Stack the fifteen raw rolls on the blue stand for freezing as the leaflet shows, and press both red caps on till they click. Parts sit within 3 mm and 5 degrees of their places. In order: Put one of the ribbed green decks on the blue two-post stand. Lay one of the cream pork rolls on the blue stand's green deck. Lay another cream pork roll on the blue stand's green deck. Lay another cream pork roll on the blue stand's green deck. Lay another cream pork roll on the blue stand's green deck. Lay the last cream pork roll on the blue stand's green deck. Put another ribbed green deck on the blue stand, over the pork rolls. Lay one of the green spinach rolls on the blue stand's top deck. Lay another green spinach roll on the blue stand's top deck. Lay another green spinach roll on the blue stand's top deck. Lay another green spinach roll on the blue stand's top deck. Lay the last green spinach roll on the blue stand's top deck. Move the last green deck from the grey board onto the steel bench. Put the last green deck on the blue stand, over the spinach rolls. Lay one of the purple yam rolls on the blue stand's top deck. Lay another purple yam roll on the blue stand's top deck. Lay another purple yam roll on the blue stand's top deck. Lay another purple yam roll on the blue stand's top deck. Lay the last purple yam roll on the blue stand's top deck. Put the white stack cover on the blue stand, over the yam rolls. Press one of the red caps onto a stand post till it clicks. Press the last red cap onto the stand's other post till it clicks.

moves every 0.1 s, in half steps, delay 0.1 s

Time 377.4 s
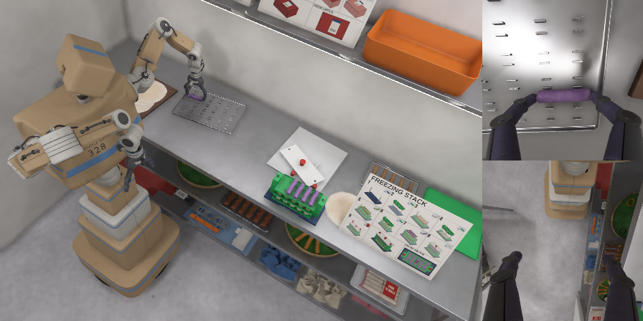C551 R426795460500600500553500585126t500426646i500574647e387709422 L466848643500600500407500537083t500551646i500452646e425741631

L497424498500524500500
L499410490500542500500t500494500
L506406478500556500500
L517424450499562502500
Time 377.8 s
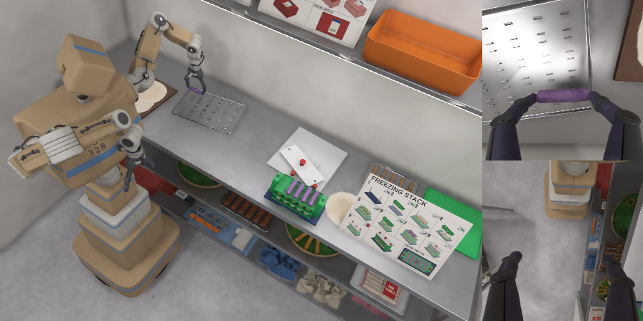C551 R426795460500600500553500585126t500426646i500574647e387709422 L466834642500600501415500552080t500549646i500452647e421732628

L527446425499564502500t500494500i500510500
L533464411499566502500
L536474405498564499500
L534480404498562499500e537500491
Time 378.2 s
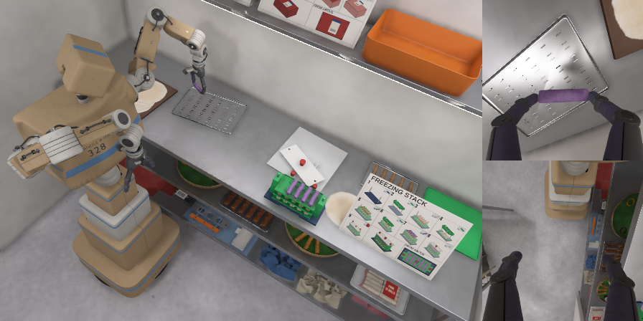C551 R426795459500600500553500585126t500426646i500574647e387709422 L472821628500600501448499585078t500549646i500454647e423724624

L535478403497564501500e544504491
L534478404499564502500
L534480404500562500500t500493500
L535480403498562499500
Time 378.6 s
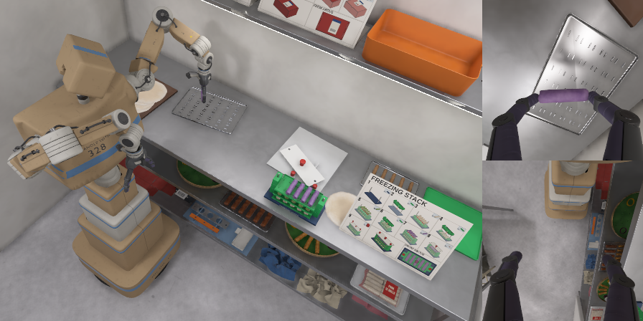C551 R426795460500600500553500585126t500426646i500574647e387709422 L480817608500600501492499600077t500548646i500455647e432723621

L535478407497560501500t500495500
L531480414497556501500t500497500i500505499
L527482425498548499500t500498500i500504500
L518486445498536499500t500499500i500503500
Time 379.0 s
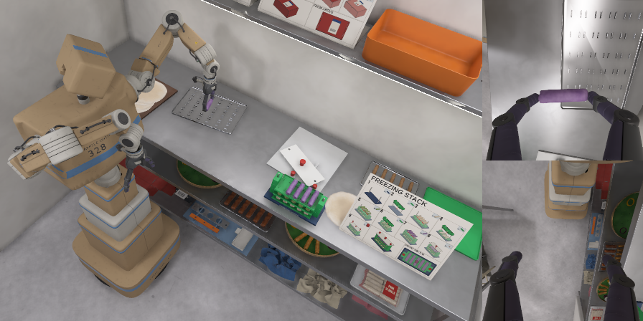C551 R426795460500600500553500585126t500426646i500574647e387709422 L487814589499600501535499594075t500547646i500455647e445724616

L511490465498522499500i500502500
L504494481498512499500t500499500i500502500
Lt500499500
Li500501500
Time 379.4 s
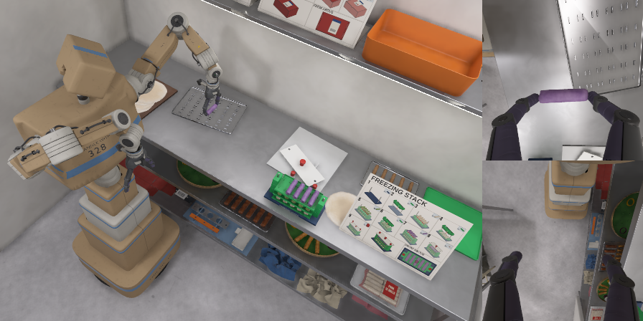C551 R426795460500600500553500585126t500426646i500574647e387709422 L491812580500600501553499585076t500548646i500455647e451723611

Lt500499500
hold
B502500500
B506498500
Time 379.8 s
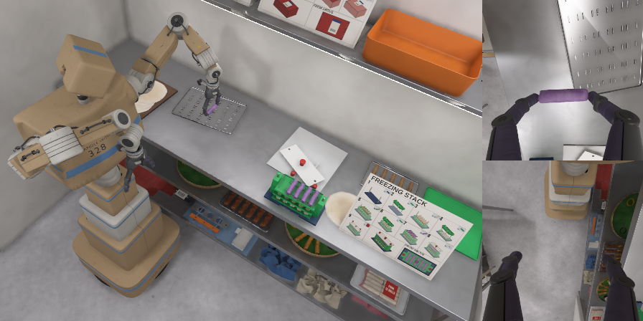C551 R426795460500600500553500585126t500426646i500574647e387709422 L491812580500600500553500585077t500548646i500454647e451723612

L498496499t500499500 B510497500
Lt500498500i500503500 B514496500
B519495500
Lt500496500i500504500 B523494500
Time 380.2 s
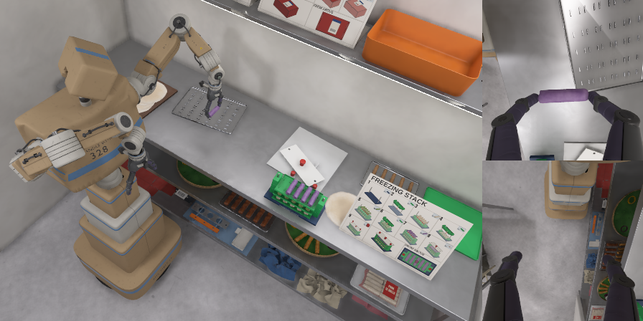C551 R430795456500600500553500585126t500426646i500574647e390709419 L494812576500600500553500585077t500548646i500454647e453723608

Li500505500 B527493500
B531492500
Lt500497500 B534491501
Lt500498500i500504500 B537490501
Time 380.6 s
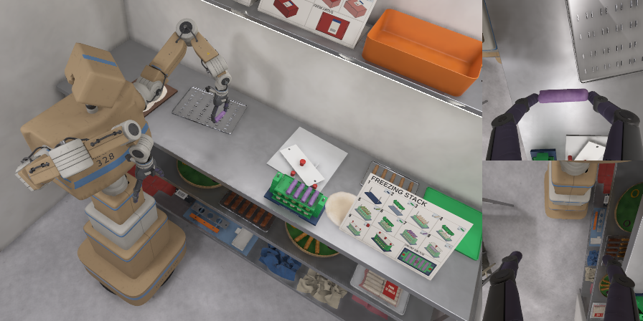C551 R438795447500600500553500585126t500426646i500574647e398709410 L503812567500600500553500585077t500548646i500454647e461723600

B541489500
Li500503500 B542488500
B545487500
Lt500499500 B548487500
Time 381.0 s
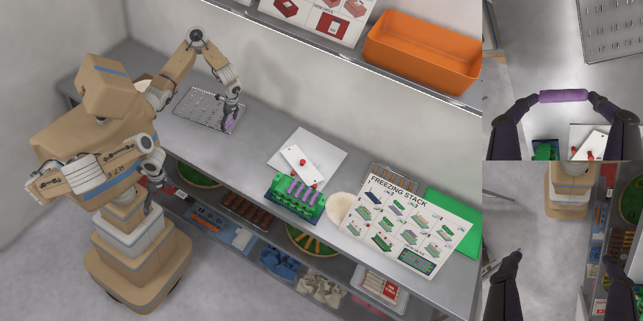C551 R450795434500600500553500585126t500426646i500574647e409709398 L514812555500600500553500585077t500548646i500454647e473723588

B548487500
B549487500
Lt500497500 B551486500
Li500504500 B551486500
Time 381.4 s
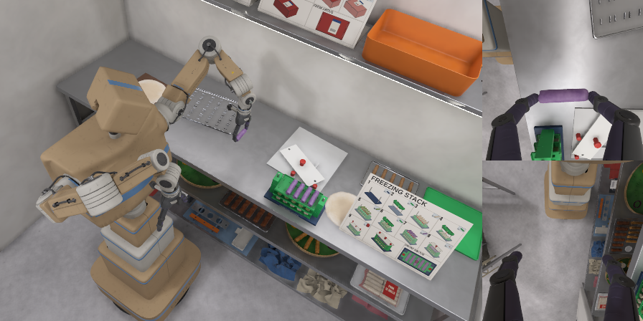C551 R465795418500600500553500585126t500426646i500574647e424709382 L529812539500600500553500585077t500548646i500454647e487723572

B550487500
B551487501
Lt500498500 B551486501
B549487500
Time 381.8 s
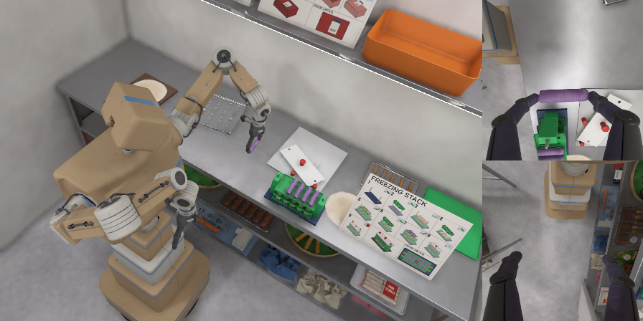C551 R480795402500600500553500585126t500426646i500574647e439709366 L544812523500600500553500585077t500548646i500454647e502723556

Li500503500 B547487500
B546487500
B544488500
B541489500
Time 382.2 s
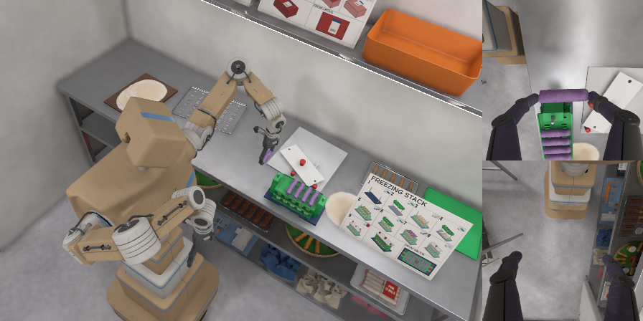C551 R494795386500600500553500585126t500426646i500574647e453709350 L558812507500600500553500585077t500548646i500454647e516723540

B538490500
B534491500
B531492500
B528492500
